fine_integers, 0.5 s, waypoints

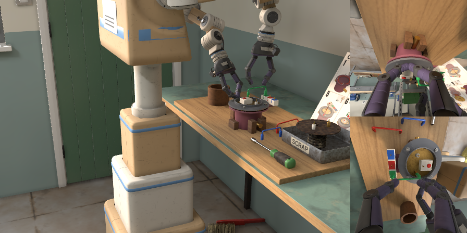R 396 -93 178, -16 0 -99, -99 2 16, 39, tips 0 -29 146, 0 26 146. L 327 -62 122, 17 -55 -82, 96 28 1, 0, tips 0 6 144, 0 -4 145. Base. Camera -442 -1405 591, 34 88 -34, 93 -37 -1
39603,-9334,17836,21151,-21652,-1732,3858,0,-2927,14615,0,2591,14645,32656,-6151,12175,15625,20891,-4831,0,0,592,14390,0,-398,14496,0,0,0

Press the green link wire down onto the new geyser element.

39537,-9290,17193,21162,-21497,-1709,3391,0,-2594,14567,0,2471,14676,32759,-6324,11659,15606,20955,-4811,18,0,-1565,13119,0,2962,12228,3,5,2
